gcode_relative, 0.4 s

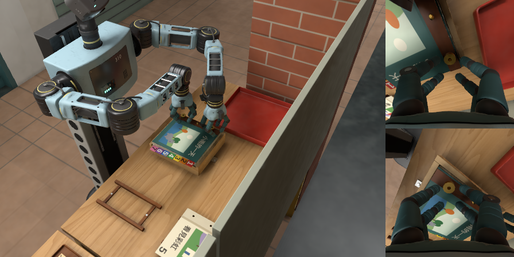R 343 122 96, 0 -1 -100, 80 60 0, 34, tips 19 -25 131, 19 25 131, -19 19 130, -19 -19 130. L 488 129 97, 0 -1 -100, 40 91 -1, 34, tips 18 26 131, 19 -25 131, -19 -19 129, -19 19 130. Base. Camera 955 -671 1048, -41 57 -71, 84 54 -5

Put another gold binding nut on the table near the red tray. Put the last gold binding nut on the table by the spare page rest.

T1 G91 G1 X-16.3 Y-0.5 Z-0.7 A-0.1 B-0.2 C-50.2 S34.4
T1 M100 (middle) 0.0 1.2 0.2
T1 M100 (ring) 0.0 -1.0 -0.2
T2 G91 G1 X-13.5 Y-7.7 Z-0.4 A0.0 B-0.1 C-50.3 S34.0
T2 M100 (thumb) 0.0 -1.2 -0.2
T2 M100 (middle) 0.0 -0.9 0.4
T2 M100 (ring) 0.0 0.9 0.5
